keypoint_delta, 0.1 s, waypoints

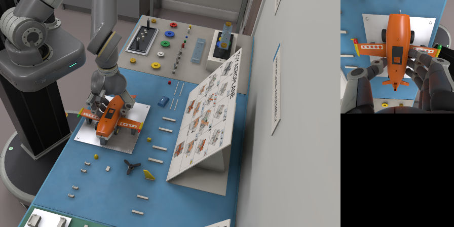R -145 810 732, 1 100 0, -97 1 24, 49, tips 0 -37 175, 30 35 177, 0 35 178, -30 35 178. Base. Camera 887, 5 75 66, 100 -7 0

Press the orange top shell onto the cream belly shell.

R501500501459501507537499489t500518495i500490498m500490498r500490498 B500500500
